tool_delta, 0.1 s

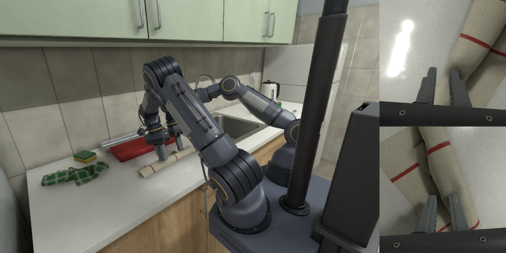R -64 440 850, 23 94 -25, 37 -33 -87, 16. L -136 426 732, 23 94 -25, -83 32 46, 17. Base. Camera 480, -1 36 93, 100 4 0

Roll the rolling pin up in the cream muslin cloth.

R505515491500500500503 L500501506501500500501 B500500500
